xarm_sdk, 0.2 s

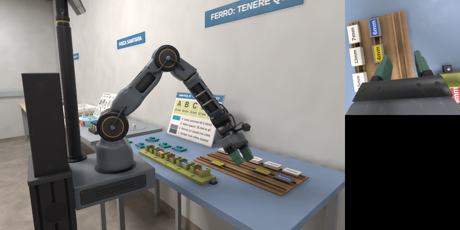R 491 -256 71, 7 -63 -77, -99 -11 0, 54. Base. Camera -182 -823 395, 52 84 -17, 85 -53 -2
arm.set_servo_cartesian([490.5, -256.2, 71.4, 179.9, -39.6, -83.7])
arm.set_gripper_position(490)
base.move(0.0, 0.0, 0.0)

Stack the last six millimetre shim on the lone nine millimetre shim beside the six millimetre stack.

arm.set_servo_cartesian([526.0, -298.4, 71.3, 180.2, -39.8, -83.7])
